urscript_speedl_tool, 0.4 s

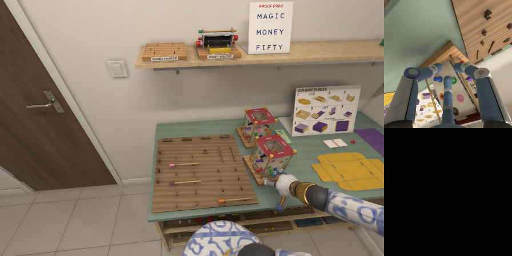R 364 685 386, -12 74 66, -50 -62 61, 25, tips 0 -21 147, 18 11 147, -16 9 146. Base. Head -2 43. Camera 1563, 0 68 73, 100 0 0

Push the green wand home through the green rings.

speedl(in_tool([-0.002, 0.003, 0.002, 0.00, 0.00, 0.00]), a=5)
rq_move(201)
set_thumb([0.000, 0.000, 0.000])
set_index([0.000, 0.000, 0.000])
set_middle([-0.005, 0.005, 0.002])
set_base([0.000, 0.000, 0.000])
set_head([0.00, 0.00])
